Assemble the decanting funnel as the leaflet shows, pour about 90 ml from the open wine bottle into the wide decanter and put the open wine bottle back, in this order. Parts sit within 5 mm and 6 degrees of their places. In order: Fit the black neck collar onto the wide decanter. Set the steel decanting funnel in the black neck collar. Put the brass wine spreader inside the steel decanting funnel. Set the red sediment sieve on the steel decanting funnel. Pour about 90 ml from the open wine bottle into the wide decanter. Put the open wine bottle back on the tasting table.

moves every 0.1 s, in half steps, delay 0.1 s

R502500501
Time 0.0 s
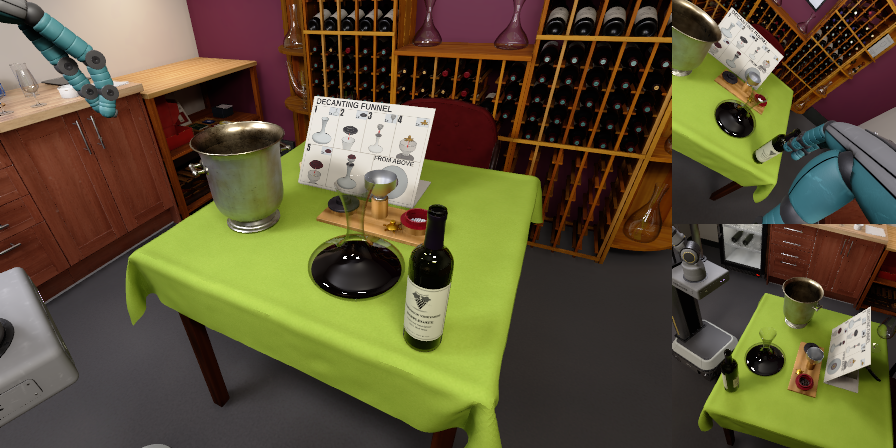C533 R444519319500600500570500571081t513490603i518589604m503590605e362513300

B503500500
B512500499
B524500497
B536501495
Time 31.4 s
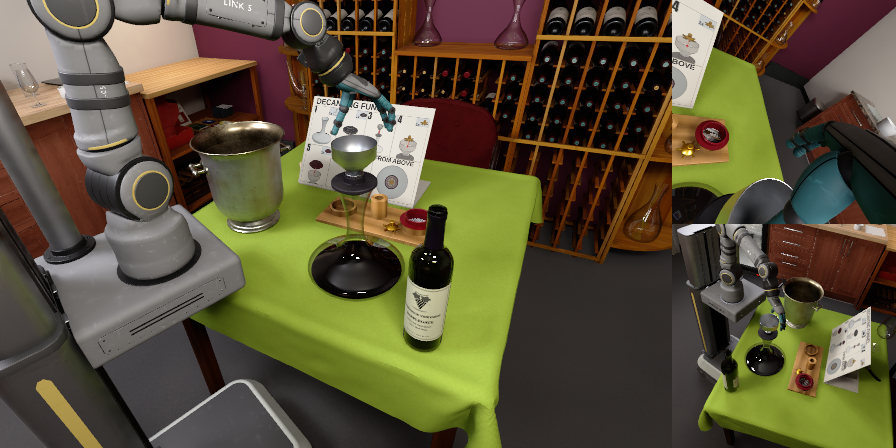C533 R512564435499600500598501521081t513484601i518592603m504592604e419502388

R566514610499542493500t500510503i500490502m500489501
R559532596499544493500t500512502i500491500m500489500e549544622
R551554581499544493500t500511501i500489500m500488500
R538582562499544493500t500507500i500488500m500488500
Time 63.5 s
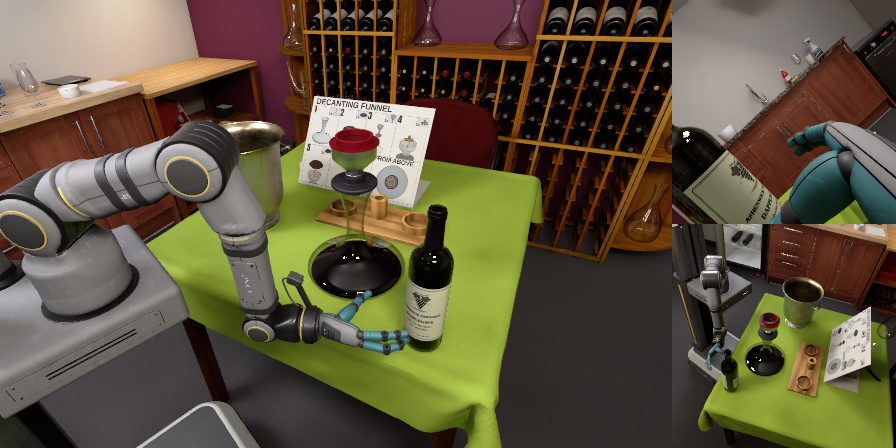C533 R517623365588500547547500412081t513483600i518595601m503595602e454549365

R535498519
R551498528498500499500
R565500535
R573500538
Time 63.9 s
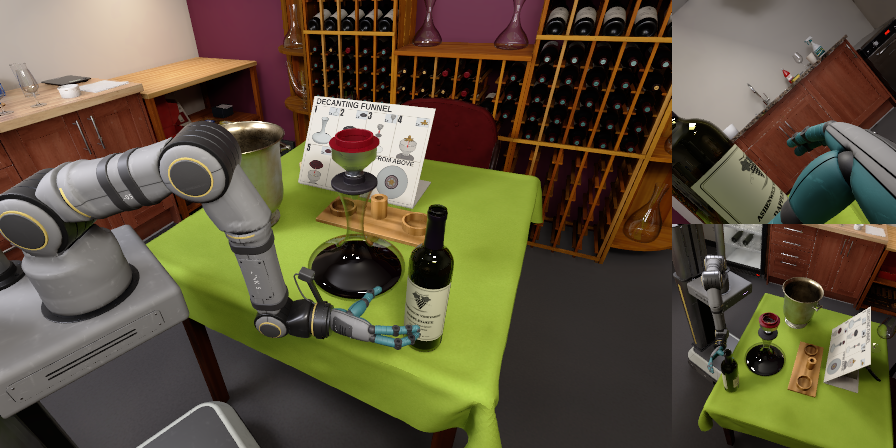C533 R523623369588500547547500412081t513483600i518595601m503595602e455549366

R571498537
R564498534
R551498528
R539498520
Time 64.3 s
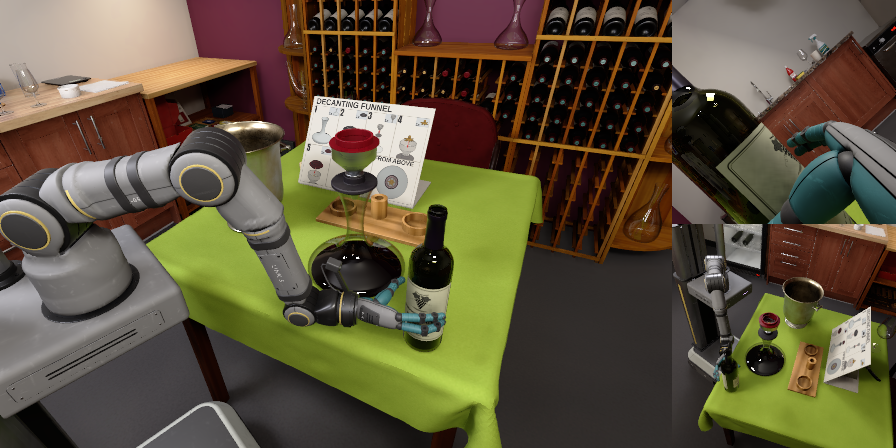C533 R535623375588500547547499412081t513483600i518595601m503595602e455553369

R525500512
R516498508
hold
R503500503
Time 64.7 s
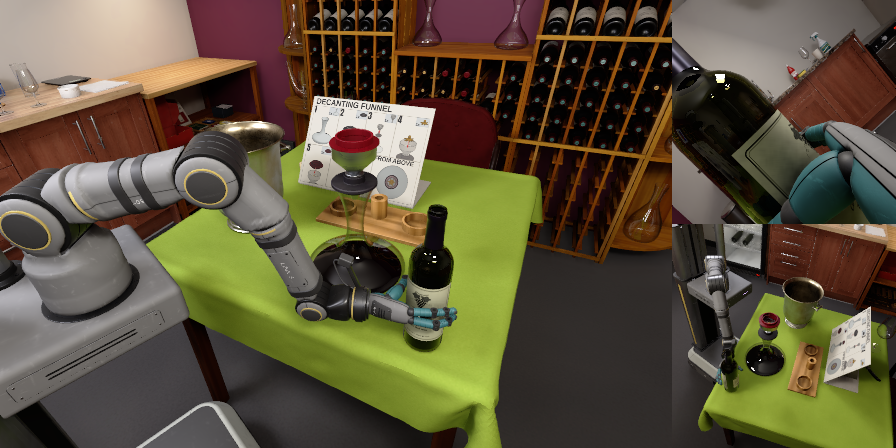C533 R539623377588500547547499412081t513483600i518595601m503595602e456554370

hold
Rt500502501i500496502m500497501
Rt500504503i500493503m500495503
Rm500495503
Rt500505503i500495502m500495502
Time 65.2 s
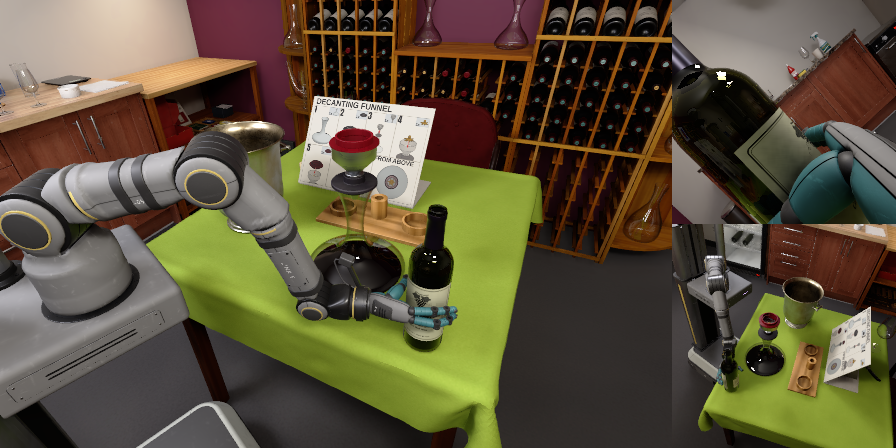C533 R540623377588500547547499412081t513485601i518592603m503593603e456555371

Rt500507502m500494500
Rt500506502i500503499m500494500
Rm500495500
Rt500506501m500494500
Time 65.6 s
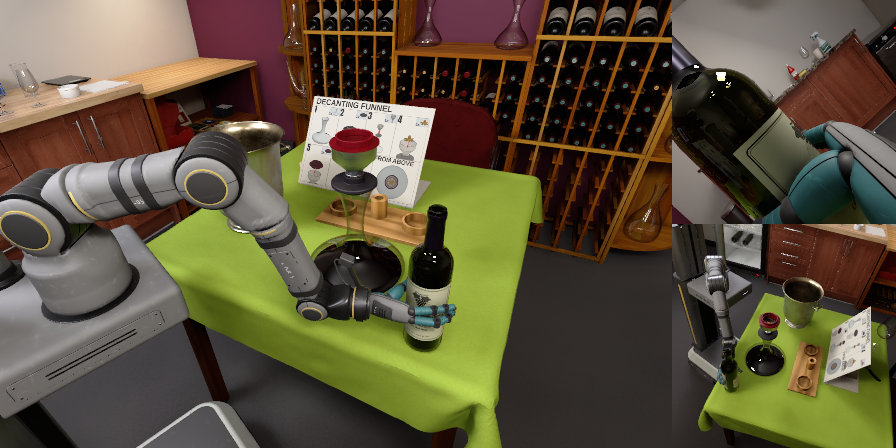C533 R540623377588500547547500412081t513491604i518588604m503586605e456555370

Rt500503501m500494501
Rt500502500m500495500
Rm500495500
Rm500495500
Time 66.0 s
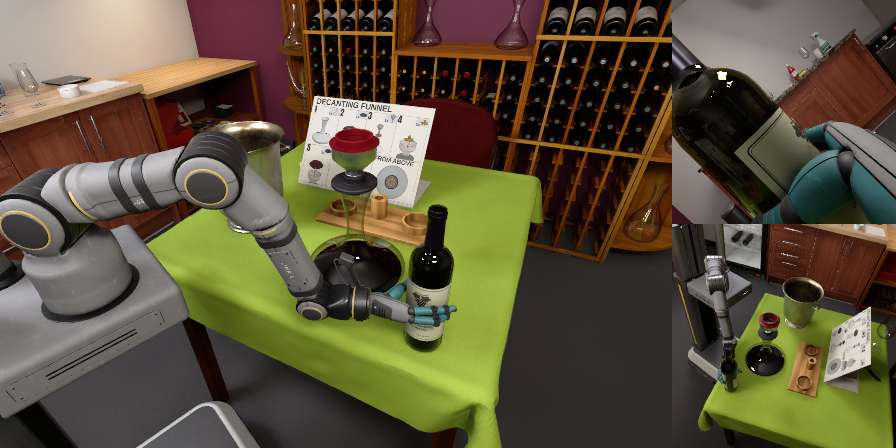C533 R539623377588500547547499412080t513493604i518592603m503580605e456555371

Rm500499500
Rt500515502i500491503m500496500
Rt500530501i499482504m500492499
Rt501541498i499475504m500487499
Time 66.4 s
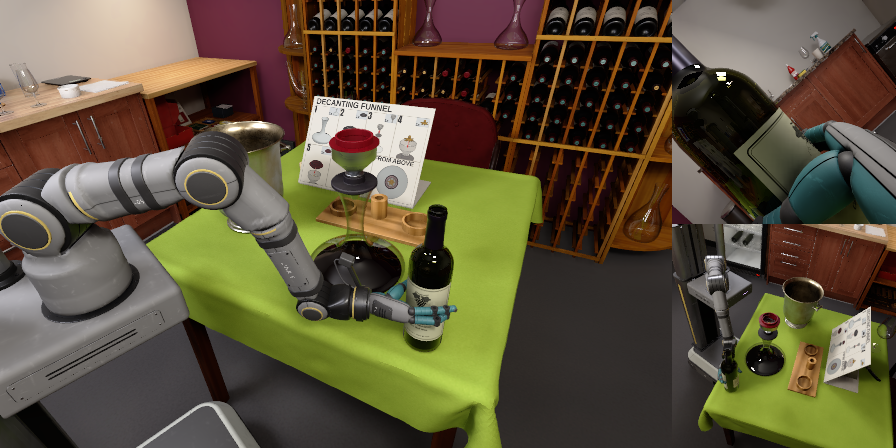C533 R540623377588500547547499412076t513495604i518590604m503578605e456555370

Rm501485498
Rt501538494i500478503m501481497
hold
hold
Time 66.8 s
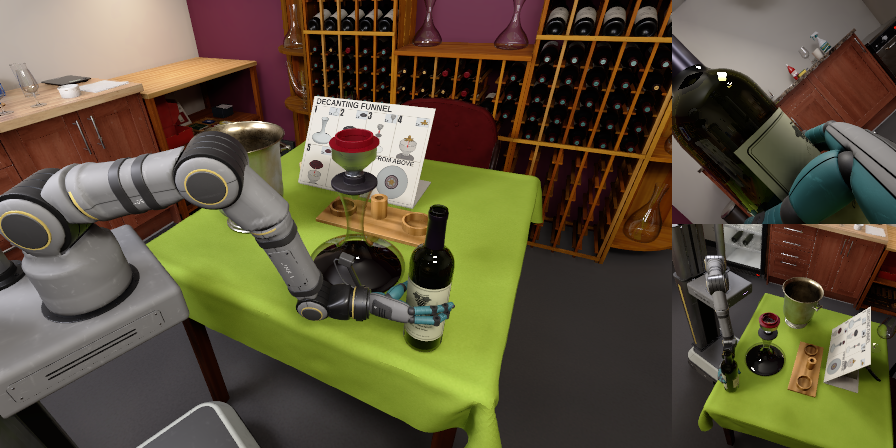C533 R539623377588500547547500412066t513502605i517583605m503577605e456555371

hold
hold
R500494500
R500488500
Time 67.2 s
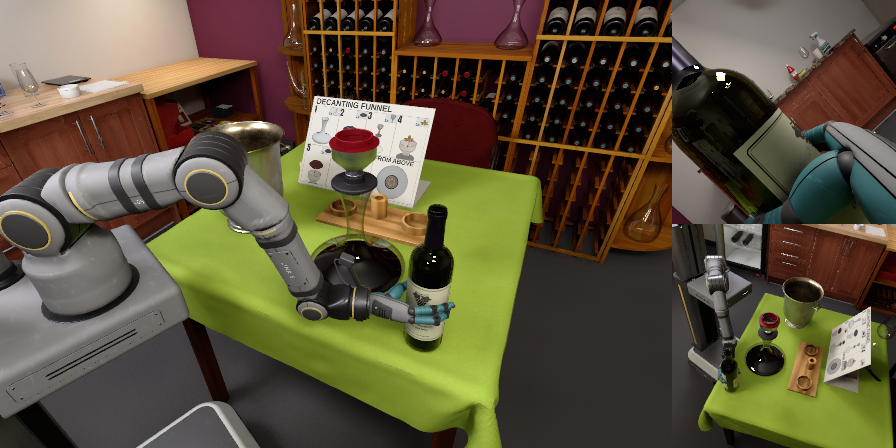C533 R540623377589500547547500411065t513502604i518583606m504576606e456555370

R500476500498500499500
R500464500495500497500
R500450500487500494500t505537495i499480502m500483497
R499438502480500491500
